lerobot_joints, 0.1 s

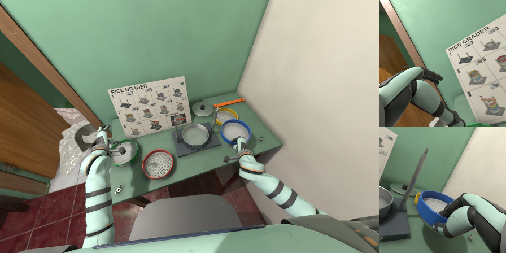R joints -8 39 -29 123 -13 -66 109, 401 -260 107, 53 13 -84, 78 -47 42, 0, tips 13 29 104, 18 42 106, 3 42 103. L joints -5 0 10 117 5 -41 38, 470 328 156, 65 -3 -76, -68 -47 -56, 81, tips 13 10 103, 18 -89 104, 3 -90 105. Torso joints 329. Base. Head -5 49. Camera 92 -8 671, 61 -6 -79, -9 -100 0
{"right_j1.pos": -7.6, "right_j2.pos": 38.9, "right_j3.pos": -29.2, "right_j4.pos": 123.4, "right_j5.pos": -12.7, "right_j6.pos": -65.8, "right_j7.pos": 109.4, "right_grip.pos": 0, "right_thumb_x.pos": 13.4, "right_thumb_y.pos": 29.5, "right_thumb_z.pos": 104.0, "right_index_x.pos": 18.3, "right_index_y.pos": 42.1, "right_index_z.pos": 105.5, "right_middle_x.pos": 3.2, "right_middle_y.pos": 41.7, "right_middle_z.pos": 103.2, "left_j1.pos": -4.9, "left_j2.pos": 0.0, "left_j3.pos": 10.2, "left_j4.pos": 116.7, "left_j5.pos": 4.9, "left_j6.pos": -41.3, "left_j7.pos": 37.6, "left_grip.pos": 100, "left_thumb_x.pos": 12.8, "left_thumb_y.pos": 10.3, "left_thumb_z.pos": 103.3, "left_index_x.pos": 17.8, "left_index_y.pos": -89.0, "left_index_z.pos": 104.3, "left_middle_x.pos": 3.5, "left_middle_y.pos": -89.5, "left_middle_z.pos": 105.2, "t1.pos": 328.5, "forward.pos": 0.0, "left.pos": 0.0, "turn_left.pos": 0.0, "pan.pos": -5.4, "tilt.pos": 49.5}

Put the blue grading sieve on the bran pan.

{"right_j1.pos": -8.9, "right_j2.pos": 37.9, "right_j3.pos": -33.6, "right_j4.pos": 128.7, "right_j5.pos": -11.4, "right_j6.pos": -68.0, "right_j7.pos": 106.9, "right_grip.pos": 0, "right_thumb_x.pos": 15.1, "right_thumb_y.pos": 44.4, "right_thumb_z.pos": 98.4, "right_index_x.pos": 16.8, "right_index_y.pos": 32.4, "right_index_z.pos": 101.5, "right_middle_x.pos": 3.5, "right_middle_y.pos": 40.7, "right_middle_z.pos": 102.7, "left_j1.pos": -4.9, "left_j2.pos": 0.1, "left_j3.pos": 10.2, "left_j4.pos": 116.9, "left_j5.pos": 5.1, "left_j6.pos": -41.5, "left_j7.pos": 37.6, "left_grip.pos": 100, "left_thumb_x.pos": 12.7, "left_thumb_y.pos": 10.2, "left_thumb_z.pos": 103.3, "left_index_x.pos": 17.8, "left_index_y.pos": -89.0, "left_index_z.pos": 104.3, "left_middle_x.pos": 3.4, "left_middle_y.pos": -89.4, "left_middle_z.pos": 105.3, "t1.pos": 327.7, "forward.pos": 0.0, "left.pos": 0.0, "turn_left.pos": 0.0, "pan.pos": -5.4, "tilt.pos": 49.5}
